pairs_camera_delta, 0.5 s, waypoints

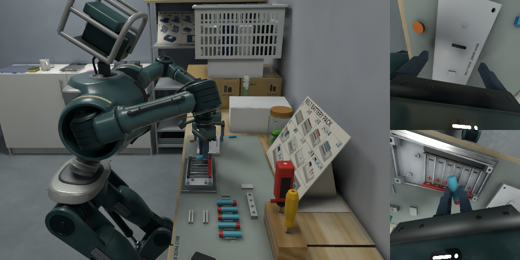R 34 94 1239, 1 93 37, -45 -33 83, 17. L 63 38 1466, 1 92 38, 100 2 -8, 110. Base. Camera 643, -1 -92 -38

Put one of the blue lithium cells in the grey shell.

R: position x=-15 y=-4 z=+45 rotation rx=+0.8 ry=+25.7 rz=+10.5 grip=-6 | L: position x=+0 y=+0 z=+0
